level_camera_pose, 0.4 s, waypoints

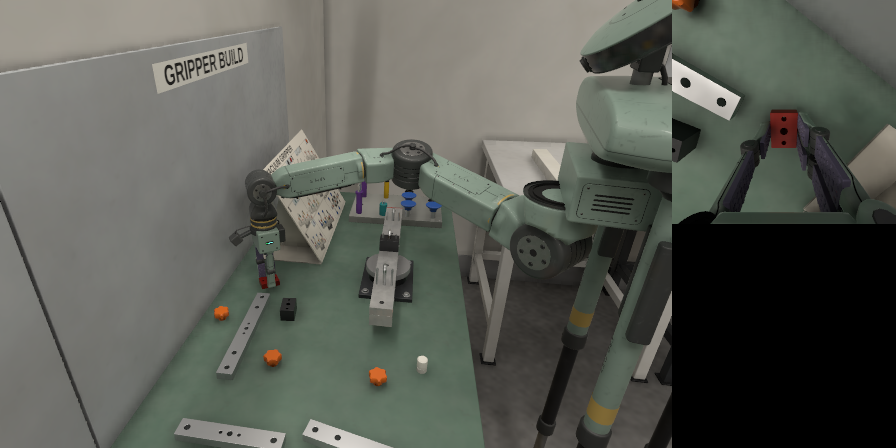R -179 621 937, 0 100 0, -38 0 92, 31. Base. Camera 644, -1 45 89, 100 1 0
R455655484500600500462500592031 B500500500

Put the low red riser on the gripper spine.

R464636489500600500467500594020
